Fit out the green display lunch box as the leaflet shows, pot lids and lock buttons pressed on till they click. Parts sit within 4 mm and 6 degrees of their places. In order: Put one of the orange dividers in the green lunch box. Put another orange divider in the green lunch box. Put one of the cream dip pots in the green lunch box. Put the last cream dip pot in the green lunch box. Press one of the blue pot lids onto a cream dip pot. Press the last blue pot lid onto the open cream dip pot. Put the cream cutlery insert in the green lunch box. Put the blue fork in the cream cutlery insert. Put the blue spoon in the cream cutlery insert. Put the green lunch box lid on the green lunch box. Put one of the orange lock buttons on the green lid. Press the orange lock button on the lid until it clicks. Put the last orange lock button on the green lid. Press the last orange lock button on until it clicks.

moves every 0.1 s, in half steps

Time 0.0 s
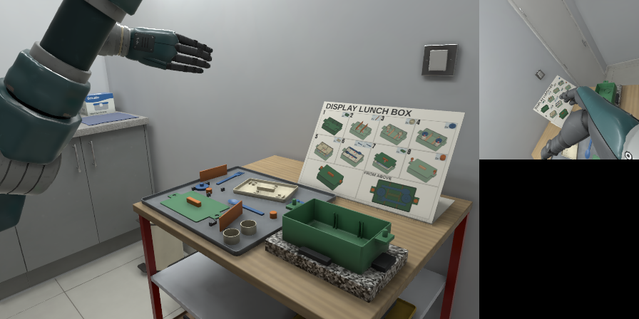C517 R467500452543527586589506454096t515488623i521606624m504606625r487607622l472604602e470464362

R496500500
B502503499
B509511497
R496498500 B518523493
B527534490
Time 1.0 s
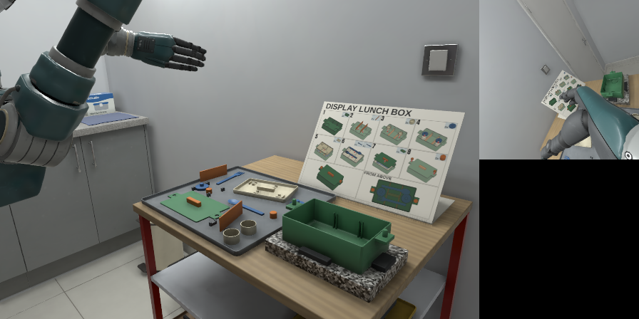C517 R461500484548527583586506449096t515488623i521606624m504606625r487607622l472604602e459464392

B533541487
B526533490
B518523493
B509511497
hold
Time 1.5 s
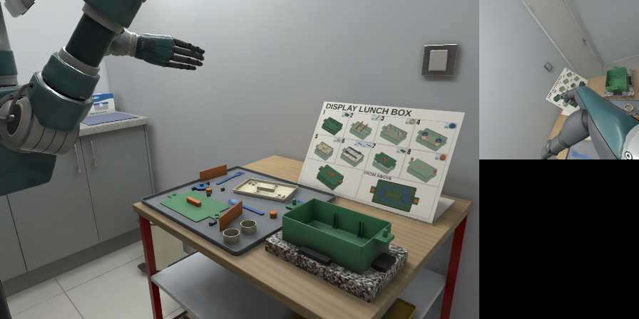C517 R459500498551527582584506446096t515488623i521606624m504606625r487607622l472604602e455464407

hold
hold
hold
hold
hold
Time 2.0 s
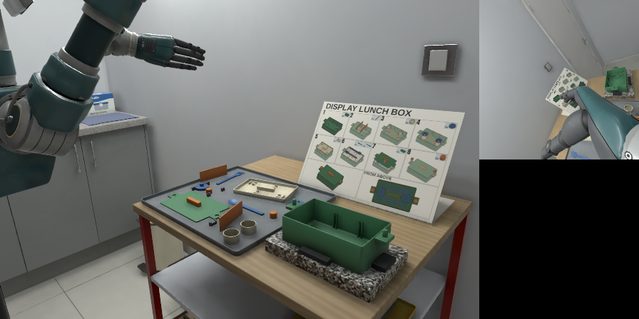C517 R459500497550527582584506446096t515488623i521606624m504606625r487607622l472604602e455464407

hold
hold
hold
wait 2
Rr500497501
Ri501500500m501500500r500476499l501488505
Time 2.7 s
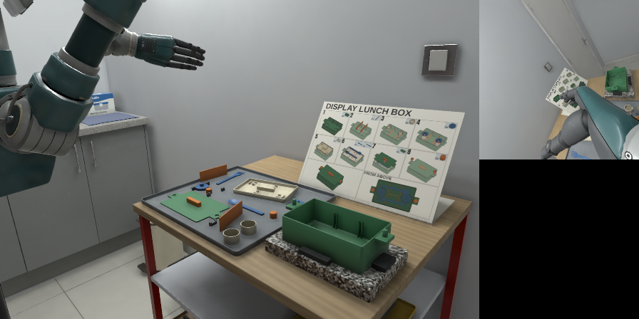C517 R459500497550527582584506446096t515488623i521606624m504606625r487605622l472604602e455464407

Ri502500500m502500500r501442481l505457504
Rr502439455l507437481
Ri502500500r502460450l505449457
Rl503476457
Rr501499488
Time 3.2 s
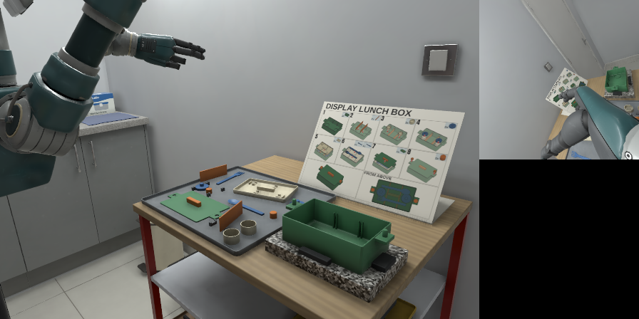C517 R459500497550527582584506446096t515488623i524605624m506606625r489539571l478538566e455464407

Rr501500497l501501491
Rr501500498
R496502500498500502500r500500498l500501497
R496510502496498506500r500500498
R496522504492496510500r500500498
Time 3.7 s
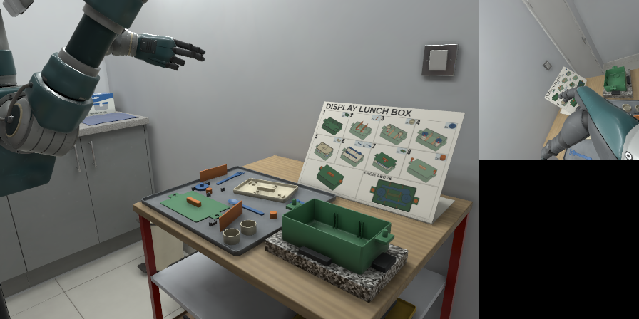C517 R459502497549530582584508447096t515488623i524605624m506606625r490539568l479539560e455464407

R494532504487492517500r500500498
R492542506483490523500e518514491
R486550507481488529500r500501499e522518491
R478556509478484535500e526522491
R472560509478478541500e531528488
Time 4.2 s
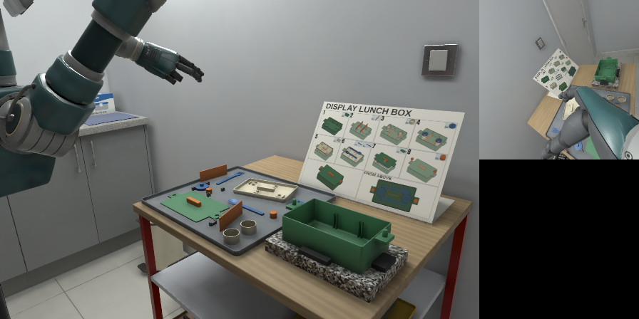C517 R456515499530552580586521454096t515488623i524605624m506606625r490540567l479539560e460468406

R462564508478474545500e535532484
R452562506480470551500e537538484
R440554509483466557500e537544482
R430542509489464561500e539546480
R420526510497460564500e539550478
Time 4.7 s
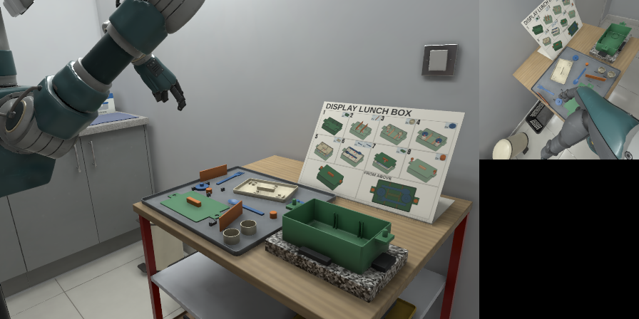C517 R440529501479565573578556472096t515488623i524605624m506606625r490540567l479539560e468477403

R416504510505460568500e541554474
R420480512513460571500e539560470
R429454515523464573500e536564466
R445424519536470574500e534568462
R469400517546478574500e532570458
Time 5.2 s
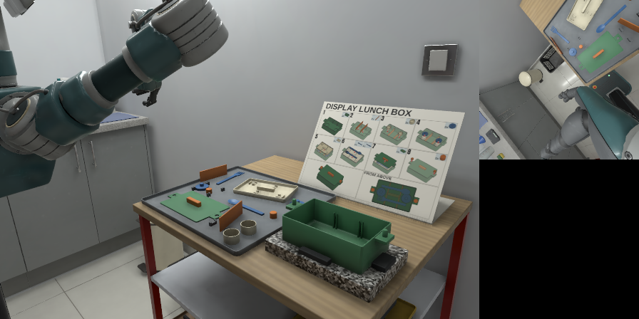C517 R421517504428520567532594507096t515488623i524605624m506606625r490540567l479539560e477491396

R503380518556490573500e526570457
R541368516560502573500e522572453
R575364510558516573500e518574455
R600370505548528582500e516576461
R622386498536534590500e512572465
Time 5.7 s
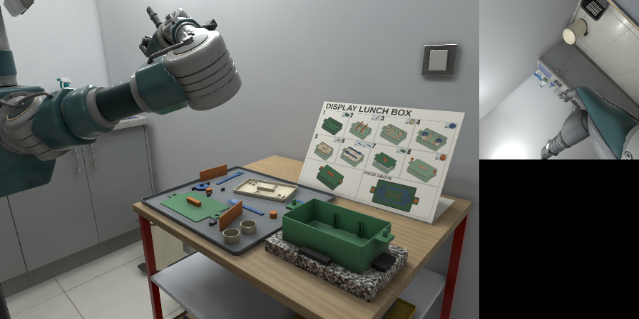C517 R438482507449444565475582551096t515488623i524605624m506606625r490540567l479539560e482508386

R646410489527538595500e508572466
R669436480521542595500e502566464
R687466469514544593500
R696498459506546592500
R694530447500548588500e488546455
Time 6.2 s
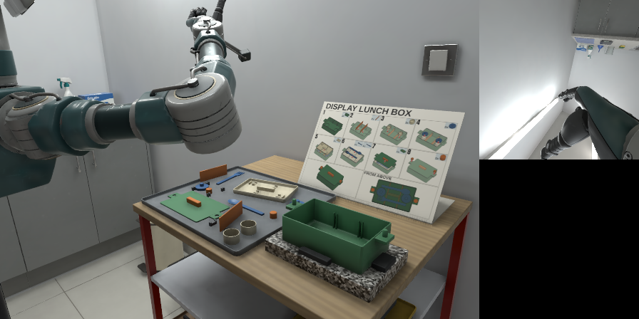C517 R487471500532426560449540576096t515488623i524605624m506606625r490540567l479539560e482523377

R681556435494548584500e484538451
R663578428490544583500
R640584421488542579500
R616582414486538575500
R588576410483534569500
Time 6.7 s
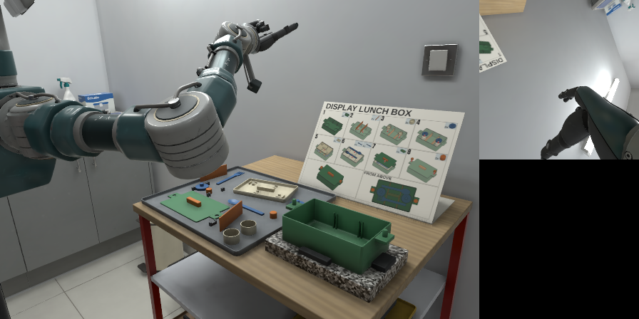C517 R527493479588475541462517591096t515488623i524605624m506606625r490540567l479539560e477528365

R566576411481528565500
R546584416475524559500e483508469
R534600418469520556500
R522612419464514552500
R512614419462508548500e479498471
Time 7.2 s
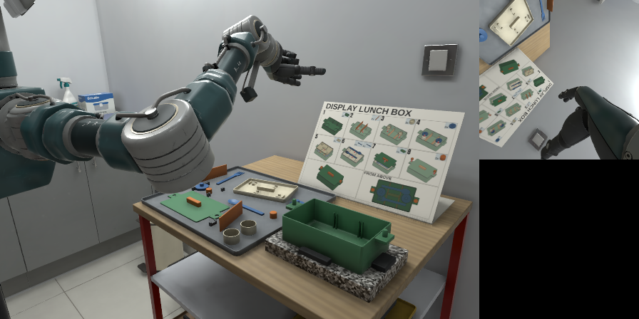C517 R538520457593529524469523592096t515488623i524605624m506606625r490540567l479539560e472530357

R498604420464502544500e479496473
R489590426468500540500
R479578433472496537500
R475562439478494535500
R473550445481494531500
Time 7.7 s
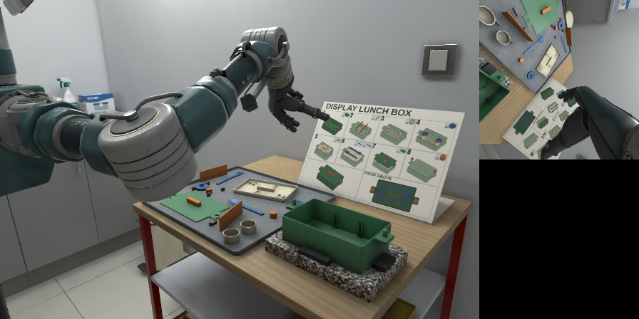C517 R534542439577562515457533584096t515488623i524605624m506606625r490540567l479539560e467530351

R474540453485494527500
R474530463489494523500
R477522469491494518500
R481516477493496514500
R485510485496498510500
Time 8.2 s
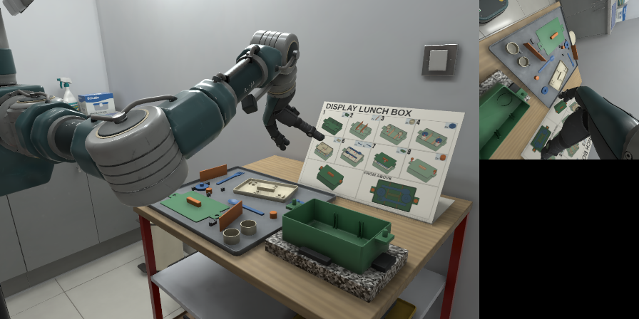C517 R528550430564576512448532579096t515488623i524605624m506606625r490540567l479539560e465530348

R490504492498498506500
hold
hold
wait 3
R494498500
hold
